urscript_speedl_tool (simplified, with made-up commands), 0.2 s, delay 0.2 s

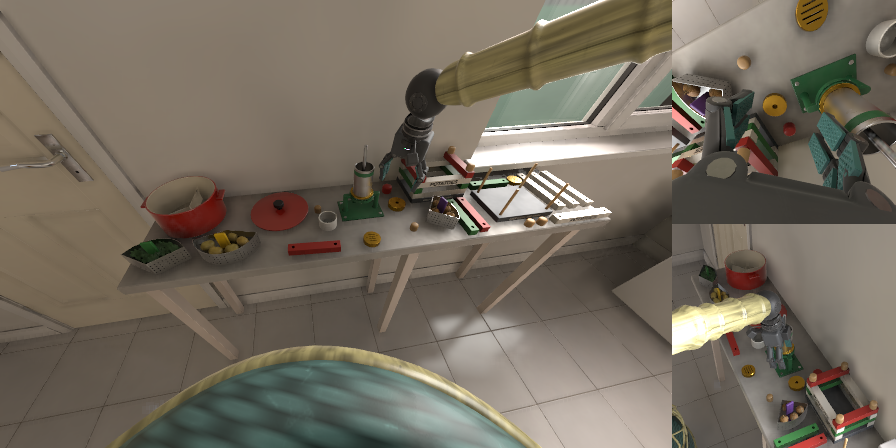R 183 363 544, 0 98 20, -87 -10 48, 82. Camera 519, 0 71 70, 100 0 0

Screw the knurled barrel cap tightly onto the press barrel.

speedl(in_tool([-0.059, -0.005, 0.104, 0.13, 0.15, 0.70]), a=5)
rq_move(68)
